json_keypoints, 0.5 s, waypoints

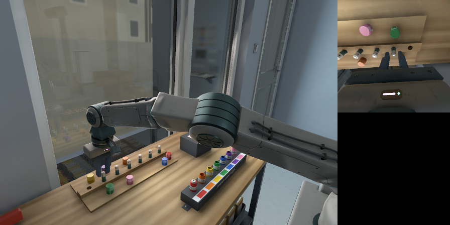R 343 -665 64, 0 -14 -99, 100 0 0, 24. Base. Camera 610 -119 485, -70 -63 -33, -67 74 2
{"arm": {"points": [342.6, -648.0, 182.3, 320.8, -665.1, 63.5, 364.6, -664.9, 63.5]}, "base": [0.0, 0.0, 0.000]}

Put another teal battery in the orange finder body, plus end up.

{"arm": {"points": [343.1, -646.5, 182.1, 328.7, -664.9, 63.5, 356.5, -665.0, 63.4]}, "base": [0.0, 0.0, -0.001]}
